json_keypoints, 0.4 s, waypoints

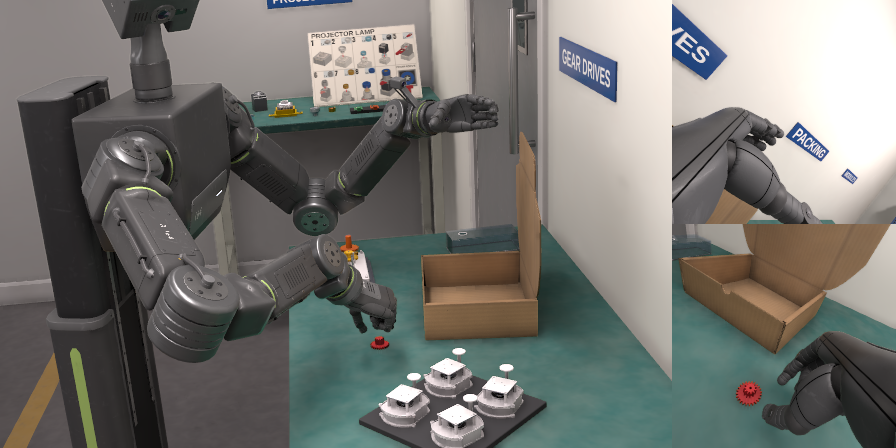R 405 -61 55, -12 37 -92, 95 32 0, 13, tips 13 21 104, 13 58 105, 5 36 62, -8 34 55, -18 33 50. L 551 102 370, 14 -99 3, -96 -14 -24, 81, tips 13 10 103, 18 -89 104, 3 -89 105, -11 -90 102, -24 -88 86. Base. Camera 632 -1417 708, -19 93 -32, 98 18 -7
{"right": {"points": [419.8, -105.7, 165.3, 389.4, -66.3, 54.9, 420.8, -55.8, 55.0], "thumb": [12.6, 21.4, 104.3], "index": [13.0, 57.8, 105.1], "middle": [4.7, 36.3, 61.9], "ring": [-8.2, 33.8, 55.3], "little": [-18.1, 33.0, 50.4]}, "left": {"points": [534.6, 221.1, 366.0, 502.8, 95.2, 357.8, 599.4, 109.4, 382.1], "thumb": [12.6, 10.3, 103.3], "index": [17.8, -89.0, 104.3], "middle": [3.3, -89.5, 105.3], "ring": [-10.6, -90.1, 102.1], "little": [-23.6, -87.9, 85.7]}, "base": [0.0, 0.0, 0.000]}

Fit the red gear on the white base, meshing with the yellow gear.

{"right": {"points": [423.0, -75.2, 139.9, 391.8, -36.5, 29.4, 423.1, -25.5, 29.4], "thumb": [12.7, 21.3, 104.3], "index": [12.8, 57.9, 105.1], "middle": [4.6, 36.4, 61.9], "ring": [-8.0, 34.1, 54.8], "little": [-18.2, 33.1, 50.1]}, "left": {"points": [534.5, 221.9, 365.6, 502.7, 96.0, 357.3, 599.3, 110.2, 381.6]}, "base": [0.0, -0.1, 0.000]}
